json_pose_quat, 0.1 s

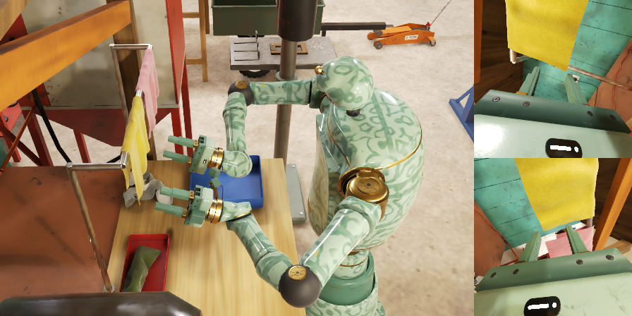R 590 34 355, 94 0 34, -34 0 94, 50. L 590 235 350, 95 0 33, 33 0 -95, 50. Base. Camera 403 1072 1235, 0 -75 -66, -100 1 0
{"right": {"position": [0.590, 0.034, 0.355], "rotation": [0.578, 0.407, 0.407, 0.578], "gripper": 0.050}, "left": {"position": [0.590, 0.235, 0.350], "rotation": [0.575, -0.411, 0.410, -0.576], "gripper": 0.050}, "base": [0.000, 0.000, 0.000]}

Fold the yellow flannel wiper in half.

{"right": {"position": [0.594, 0.032, 0.346], "rotation": [0.602, 0.371, 0.372, 0.601]}, "left": {"position": [0.595, 0.234, 0.340], "rotation": [0.602, -0.371, 0.374, -0.600]}}
